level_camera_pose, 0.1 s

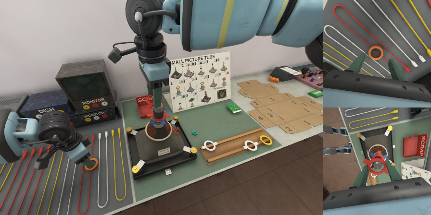R -23 247 298, 0 100 -1, -35 1 94, 51. L -302 495 216, -1 100 0, -75 -1 67, 67. Base. Head 0 44. Camera 555, 0 70 72, 100 0 0
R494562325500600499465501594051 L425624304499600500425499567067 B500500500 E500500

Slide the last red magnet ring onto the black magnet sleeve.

R497566325500600500464500593039
